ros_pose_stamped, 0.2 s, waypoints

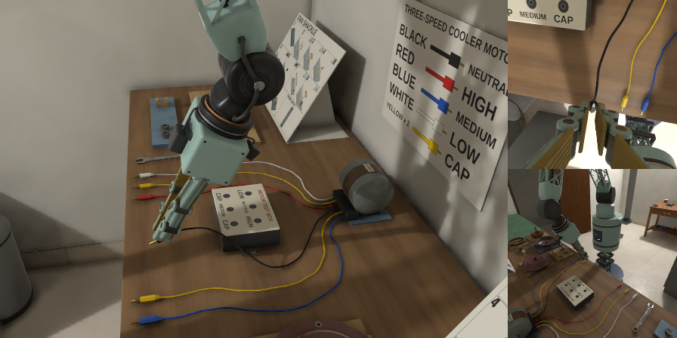R 524 276 115, -44 11 -89, -3 -99 -10, 11. Camera 541 -390 651, 18 82 -54, 98 -21 1
pose: {position: {x: 0.5243, y: 0.2757, z: 0.1151}, orientation: {x: -0.973, y: 0.004, z: 0.226, w: 0.054}}
gripper: {position: 0.0114}

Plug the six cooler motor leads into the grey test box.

pose: {position: {x: 0.5431, y: 0.2878, z: 0.1359}, orientation: {x: -0.987, y: -0.003, z: 0.145, w: 0.067}}
gripper: {position: 0.0001}
